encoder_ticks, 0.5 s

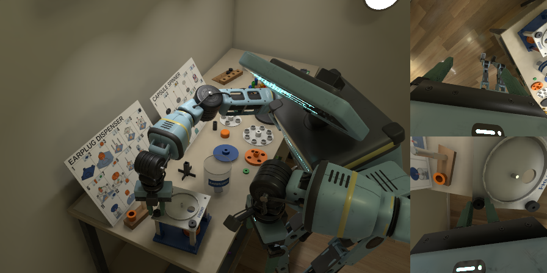R joints 128 3 -111 56 -69 81 155, 610 -27 153, -1 0 -100, -96 27 1, 27. L joints 11 134 35 113 134 -84 41, 398 291 356, 0 -1 -100, 0 -100 1, 110. Torso joints 412. Base. Camera 634 701 1048, -19 -75 -63, -97 24 1
3502,2082,790,2687,1268,2965,3813,27,2168,3576,2451,3335,3574,1091,2515,110,412,0,0,2048

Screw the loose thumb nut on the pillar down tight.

3499,2083,798,2687,1261,2969,3751,34,2168,3576,2451,3335,3574,1091,2515,110,412,0,0,2048
